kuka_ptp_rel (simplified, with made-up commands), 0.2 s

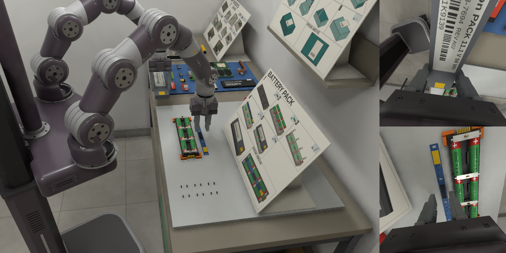R joints -4 35 13 96 0 36 -61, 481 -156 56, 0 0 -100, -90 43 0, 30. L joints 2 31 22 82 22 56 -132, 472 133 87, -15 -31 -94, 90 -43 0, 59. Torso joints 683. Base. Camera -115 -884 781, 47 64 -61, 82 -57 4

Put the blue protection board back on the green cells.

R: PTP_REL {A1 -0.06, A2 0.62, A3 0.33, A4 -0.17, A5 0.00, A6 -0.76, A7 0.05}
L: PTP_REL {A1 0.00, A2 0.08, A3 -0.03, A4 -0.08, A5 -0.01, A6 0.05, A7 0.03}
L: GRIP(48.8)
